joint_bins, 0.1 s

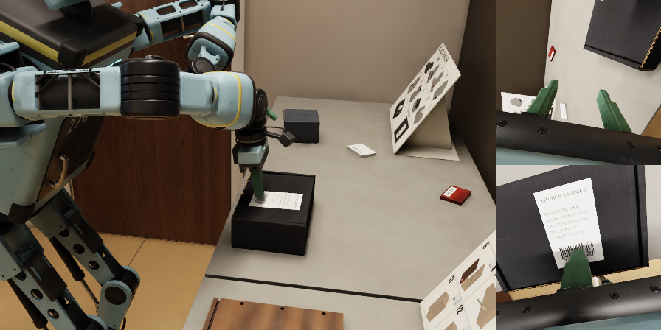R joints 126 11 -114 90 -87 67 77, 523 -19 92, 15 0 -99, 2 -100 0, 0. L joints 135 40 -123 138 -150 81 23, 497 170 179, 82 2 -58, -58 -1 -82, 60. Torso joints 418. Base. Camera 719 -1086 669, -19 89 -43, 98 21 1

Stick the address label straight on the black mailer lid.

128 128 128 129 127 128 129 1 128 129 128 128 128 128 128 139 128 128 128 128
